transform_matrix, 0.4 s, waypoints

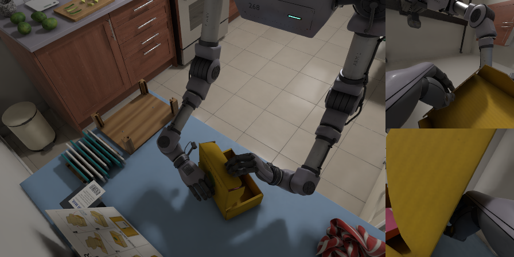R 435 9 64, 8 63 -77, 31 72 62, 13, tips 15 33 125, 22 61 125, 5 60 126, -12 61 121, -31 62 110. L 375 54 194, 68 -72 -15, 10 29 -95, 2, tips 15 -43 123, 22 -61 126, 5 -60 123, -12 -56 122, -30 -56 109. Base. Camera 781 256 963, -48 -41 -78, -59 80 -6
right matrix: -0.946 0.315 0.081 0.435 0.294 0.721 0.627 0.009 0.139 0.617 -0.774 0.064; gripper: 0.013; thumb: 0.015 0.033 0.125; index: 0.022 0.061 0.125; middle: 0.005 0.060 0.126; ring: -0.012 0.061 0.121; little: -0.031 0.062 0.110
left matrix: -0.726 0.101 0.680 0.375 -0.633 0.289 -0.719 0.054 -0.269 -0.952 -0.146 0.194; gripper: 0.002; thumb: 0.015 -0.043 0.123; index: 0.022 -0.061 0.126; middle: 0.005 -0.060 0.123; ring: -0.012 -0.056 0.122; little: -0.030 -0.056 0.109
base: 0.000 0.000 0.000

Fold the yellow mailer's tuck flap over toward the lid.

right matrix: -0.946 0.314 0.080 0.434 0.292 0.721 0.629 0.010 0.140 0.618 -0.773 0.064; middle: 0.005 0.061 0.125; ring: -0.012 0.063 0.122
left matrix: -0.731 0.079 0.678 0.382 -0.627 0.315 -0.713 0.051 -0.270 -0.946 -0.180 0.184; gripper: 0.000; thumb: 0.019 -0.069 0.109; index: 0.020 -0.040 0.117; middle: 0.005 -0.052 0.122; ring: -0.012 -0.051 0.120; little: -0.030 -0.057 0.109
